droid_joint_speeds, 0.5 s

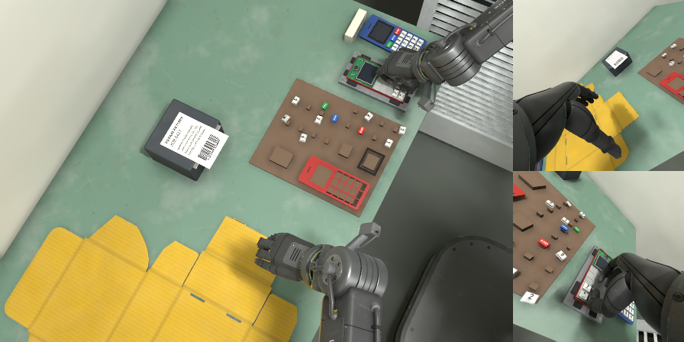R joints 95 61 -121 120 42 -59 83, 482 -252 835, -8 -2 -100, 99 -10 -8, 6, tips 15 26 91, 15 52 92, 5 36 61, -8 34 53, -18 34 47. L joints 120 54 -115 127 67 -69 78, 484 176 1011, 0 0 -100, -100 0 0, 81, tips 13 10 103, 18 -89 104, 3 -90 105, -11 -90 102, -24 -88 86. Torso joints 682. Camera 378 309 2010, 22 -22 -95, -88 -47 -9

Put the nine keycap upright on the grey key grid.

[-0.11, -0.45, 0.11, -0.06, -0.13, -0.39, 0.66, 0.93, 0.000, 0.000, 0.000, 0.000, 0.000, 0.000, 0.000, 0.000, 0.000, 0.000, 0.000, 0.002, -0.001, 0.000, 0.002, 0.02, 0.00, 0.01, 0.00, 0.02, -0.01, -0.01, 0.00, 0.000, 0.000, 0.000, 0.000, 0.000, 0.000, 0.000, 0.000, 0.000, 0.000, 0.000, 0.000, 0.000, 0.000, 0.000, -0.007]
